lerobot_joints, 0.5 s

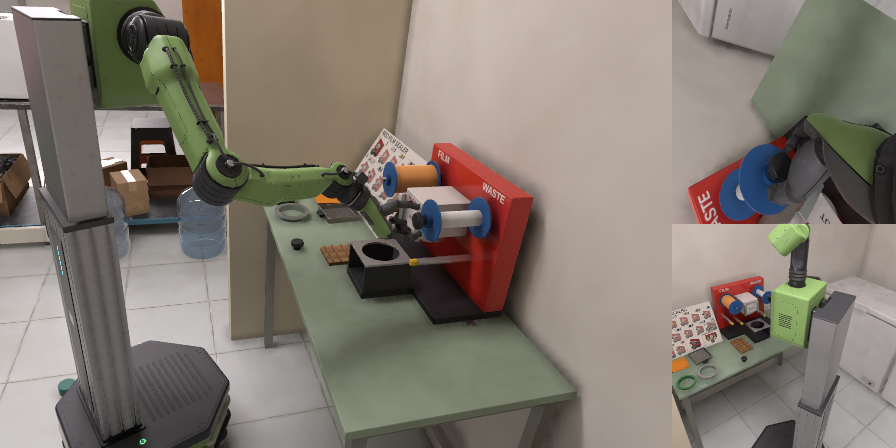R joints -7 50 90 -47 -149, 511 -579 266, 93 -37 -1, -18 -43 -88, 33, tips 15 14 124, 15 80 126, 7 44 74, -10 40 66. Torso joints 822. Base. Camera -342 -1272 775, 59 68 -44, 78 -62 8
{"j1.pos": -6.6, "j2.pos": 49.9, "j3.pos": 90.5, "j4.pos": -46.7, "j5.pos": -149.3, "grip.pos": 34, "thumb_x.pos": 15.4, "thumb_y.pos": 14.3, "thumb_z.pos": 124.4, "index_x.pos": 15.1, "index_y.pos": 79.7, "index_z.pos": 125.6, "middle_x.pos": 6.6, "middle_y.pos": 44.0, "middle_z.pos": 73.7, "ring_x.pos": -10.0, "ring_y.pos": 40.0, "ring_z.pos": 65.8, "t1.pos": 821.5, "forward.pos": 0.0, "left.pos": 0.0, "turn_left.pos": 0.0}

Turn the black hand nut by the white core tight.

{"j1.pos": -4.7, "j2.pos": 49.6, "j3.pos": 88.4, "j4.pos": -47.5, "j5.pos": -164.7, "grip.pos": 35, "thumb_x.pos": 15.1, "thumb_y.pos": 12.8, "thumb_z.pos": 124.4, "index_x.pos": 15.1, "index_y.pos": 80.8, "index_z.pos": 125.6, "middle_x.pos": 6.6, "middle_y.pos": 44.0, "middle_z.pos": 74.0, "ring_x.pos": -10.0, "ring_y.pos": 40.0, "ring_z.pos": 65.7, "t1.pos": 821.5, "forward.pos": 0.0, "left.pos": 0.0, "turn_left.pos": 0.0}
